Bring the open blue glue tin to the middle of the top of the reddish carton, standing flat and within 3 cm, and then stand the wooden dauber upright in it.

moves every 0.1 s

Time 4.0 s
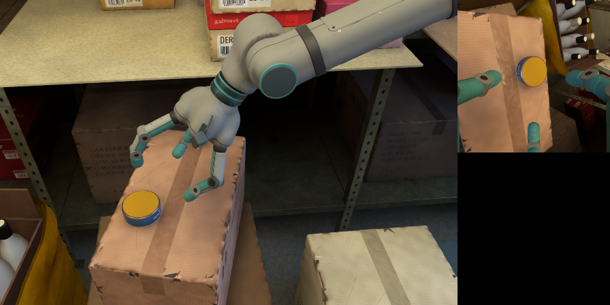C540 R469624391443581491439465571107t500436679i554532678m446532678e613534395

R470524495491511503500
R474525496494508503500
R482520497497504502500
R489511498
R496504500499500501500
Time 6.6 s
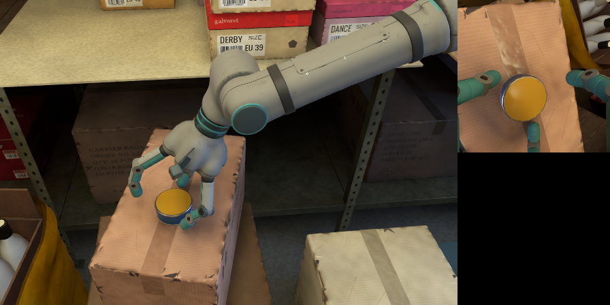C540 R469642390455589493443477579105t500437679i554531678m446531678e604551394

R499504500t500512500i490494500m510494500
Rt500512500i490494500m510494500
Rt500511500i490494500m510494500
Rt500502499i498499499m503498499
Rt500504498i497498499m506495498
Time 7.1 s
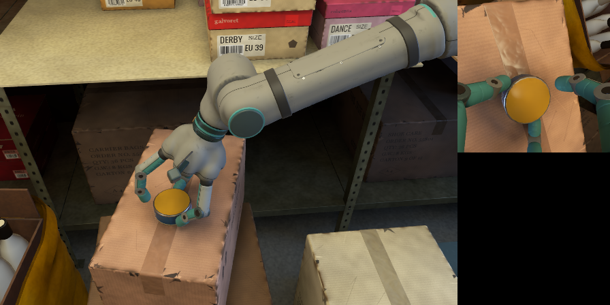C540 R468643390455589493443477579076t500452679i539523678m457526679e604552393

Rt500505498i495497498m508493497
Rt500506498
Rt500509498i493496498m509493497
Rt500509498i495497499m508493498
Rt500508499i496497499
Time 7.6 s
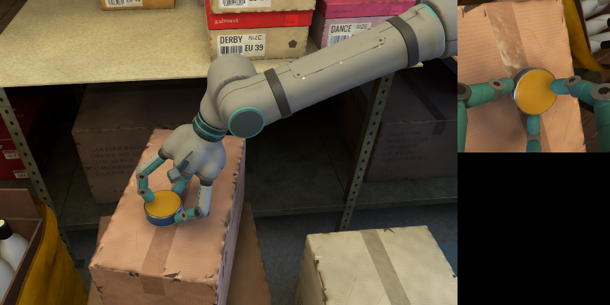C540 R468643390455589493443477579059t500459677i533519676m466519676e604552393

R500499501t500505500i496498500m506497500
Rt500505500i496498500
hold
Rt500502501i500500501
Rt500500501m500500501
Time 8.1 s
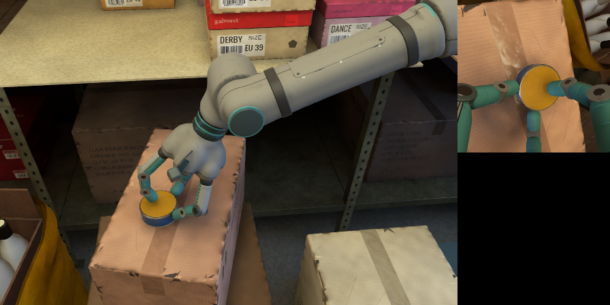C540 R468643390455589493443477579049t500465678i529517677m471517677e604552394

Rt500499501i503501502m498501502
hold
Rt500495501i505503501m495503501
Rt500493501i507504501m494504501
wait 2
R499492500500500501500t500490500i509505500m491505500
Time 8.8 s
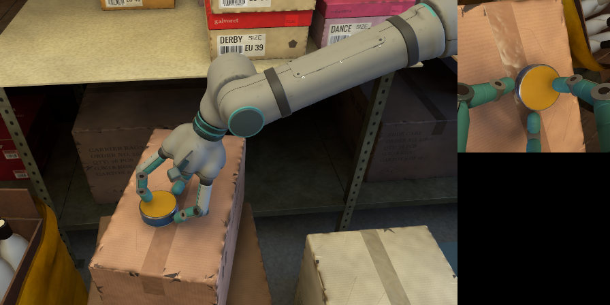C540 R468643390455589493443477579065t500457679i537521678m464521679e604552394

R498485499500500503500t500479500i518511500m481511500
R495483499499500507500i517510500
R494488499498500509500
R494491500498500510500
R495494500499500508500
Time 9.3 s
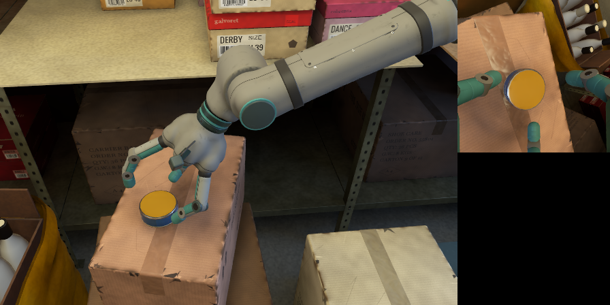C540 R465636390444582492446472579106t500437679i555531679m446532679e607545394

R497497500499500504500
hold
R500500500500500501500
hold
hold
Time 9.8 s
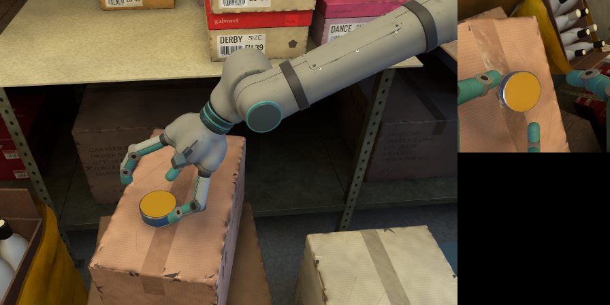C540 R464635390440580491448470580107t500437679i555532679m445532679e608544394

hold
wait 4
R497504500
R493509499
R491513499
R489512498
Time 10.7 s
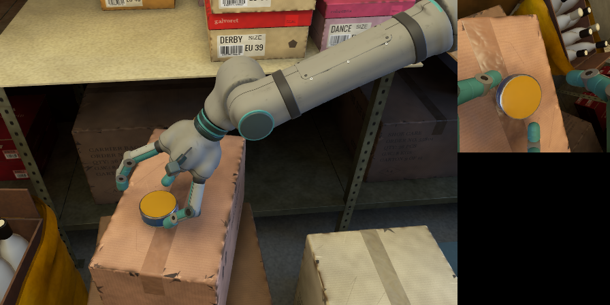C540 R461639389441580491448470580107t500437679i555532679m445532679e605548394

R490511499
R492509499t500506500i495497500m505497500
R495504499t500512500i490494500m510494500
Rt500512500i490494500m510494500
R500500500t500512500i490494500m510494500
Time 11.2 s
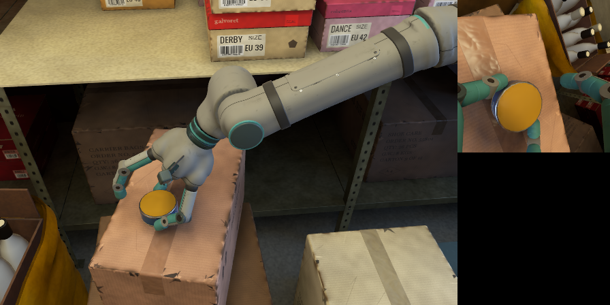C540 R458642389441580491448470580086t500448679i546526679m454527679e603555393

Rt500498500i490494500m510494500
Rt500502499i498499499m503497499
Rt500505498i497499498m506495497
Rt500512498i496498498m507494497
Rt500510498
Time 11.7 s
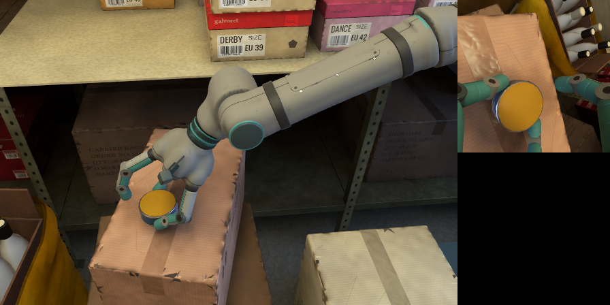C540 R459643389441580491448470580077t500449679i538522677m457528678e603555394

Rt500510498i495497499m509491498
Rm508489497
R499498500
hold
hold
hold
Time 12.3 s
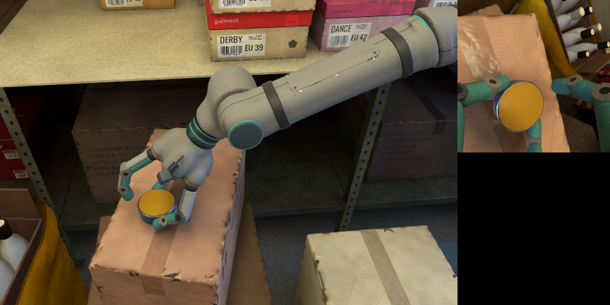C540 R458643389440580491448470580074t500450679i534520676m457528679e603555394

R501493501
R503487503
R508488511500501500500
R516495519500502499500m508488497
R520499526500503499500
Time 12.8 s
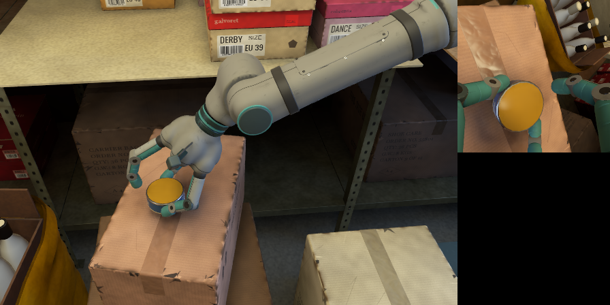C540 R462639393440580492449470580074t500450679i534520676m457527679e605548396

R521502528500504500500
R518504523500503500500
R513502515500502500500
R506500509
hold
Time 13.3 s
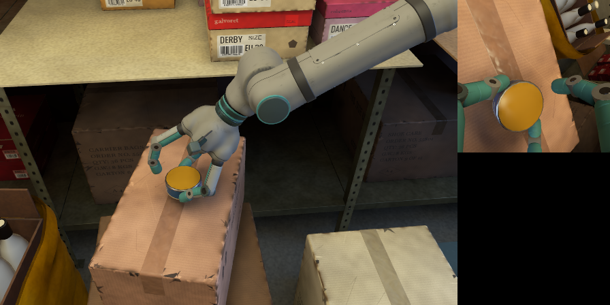C540 R470640404440580495453470583074t500450679i534520676m457527679e610540400

R500500500500500499500
hold
hold
R501501501m507488497
R502504502
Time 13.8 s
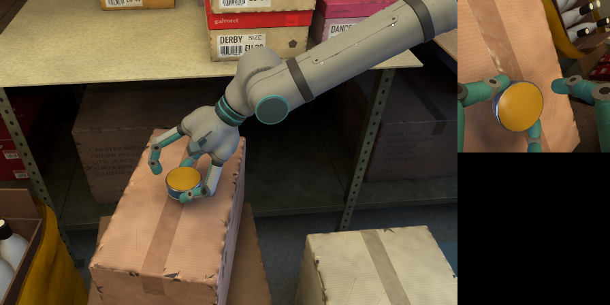C540 R471641404440580494452470583075t500450679i534520676m456527679e610540400

R502505503
R501505502t500507499m506492498
R501504501501501500500t500502500m503497500
Rt500499500i501501500m500501500
R500501500500500500500t500497500i503502500m498502500
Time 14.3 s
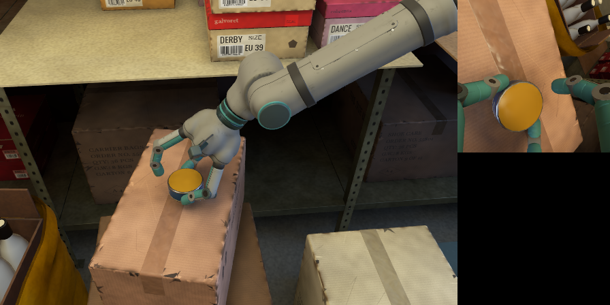C540 R471643405440580496453470583077t500448679i535520676m455528679e610540400

Rt500495500i505503501m496502500
Rt500490500i514508502m491504500
Rt500493500i513508502m494502500
Rt500497500i511506502m497501500
R500498500m500499500
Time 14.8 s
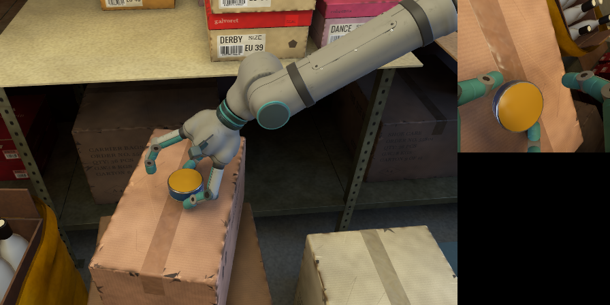C540 R471643405440580495453470583099t500439679i550529679m448531679e610541400

R501490501
R502482503501501501500
R505478513503504501500
R510480523505508501500t500506500i495497500m505497500
R513482531507511501500t500512500i489494500m510494500
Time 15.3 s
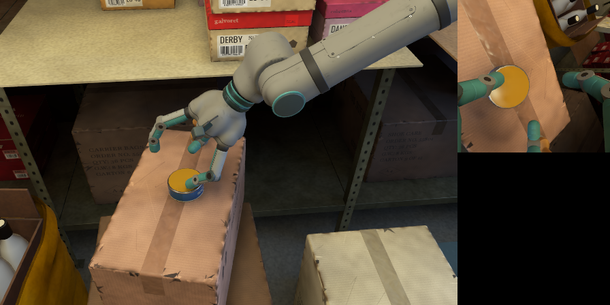C540 R474633413439579505460465585094t500443679i549528679m450529679e614534401

R515489534508512501500t500512500i489494500m511494500e517493505
R514493535509512502500t500512500i489494500m511494500e517499507
R514494536509513503500t500513500i489493500m511494500e516501507
R515495536510513502500t500512500i490494500m511494500
R514497535510513502500t500504499i495497499m505497499
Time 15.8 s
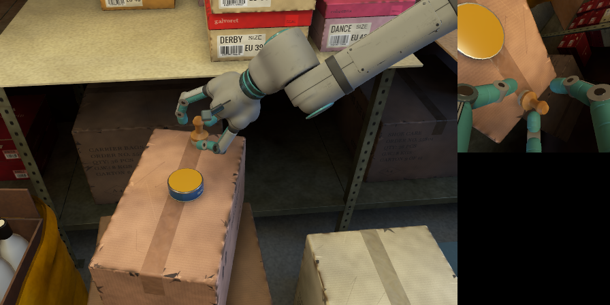C540 R483629433441574532482449584055t500463679i532518679m467519679e622532404

R513499533509513503500t500502500m502499500
R510500526507511502500t500503499i497498499m502498499
R506499516505507501500t500506499i493496498m506496498
R503500507503503501500t500501500i500500501m501499500
Ri502501501m500500501
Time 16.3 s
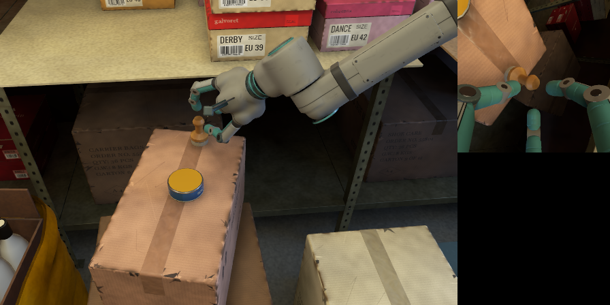C540 R487629444445569547494441581047t500467678i528516678m471517678e624535405

Ri503502501
hold
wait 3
R500501500
hold
hold
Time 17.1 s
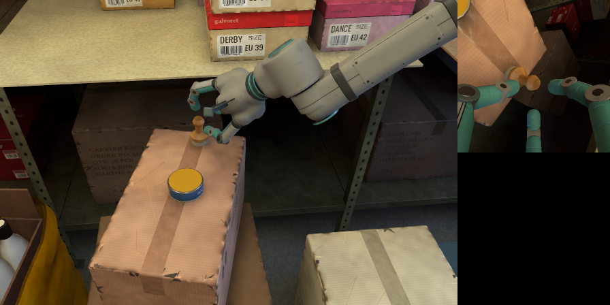C540 R487630443445569547494441581050t500465679i530517679m470517679e624536405

hold
R496503501t500498500i502501500m499501500
R492506503
R489510505500500499500
R487510506
R488509505m499500500
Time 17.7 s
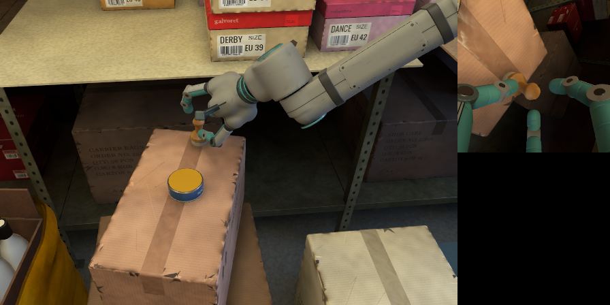C540 R483633445445570547494441581053t500463679i532518679m469518679e620540406

R491506504t500506500i495497500m506497500
R495503502t500512500i490494500m511494500
R498502501t500512500i490494500m511494500
Rt500512500i489494500m511493500
Rt500512500i489494500m511493499
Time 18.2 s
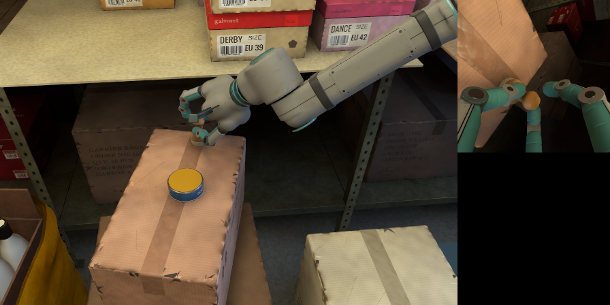C540 R480636447445570547494441581028t500477679i522512679m480512680e617543406

R500499500t500505500i493496500m502499499
Rt500501498i498499497m504498496
Rt500503496i495497495m508495494
Ri497498496
R500498499t500503498i497499498m506496497
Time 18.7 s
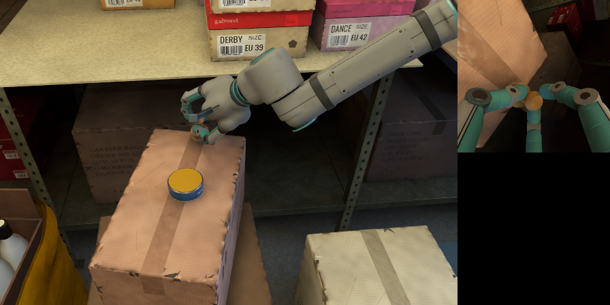C540 R480636447445570547494441581020t500480678i517509678m483510678e617543406

R500492496
R499486491499500500500
R498482480497498500500m505496497
R498482469495496501500
R497485463494495501500
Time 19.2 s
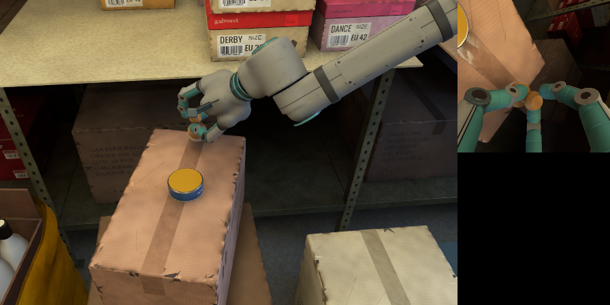C540 R479629438443571542492444583020t500480678i517509677m483510678e619538404

R496489462493495501500
R496493460492495501500
R497497461492495500500
R496499461493495500500
R497502462493496501500t500504498i496500498m506496497
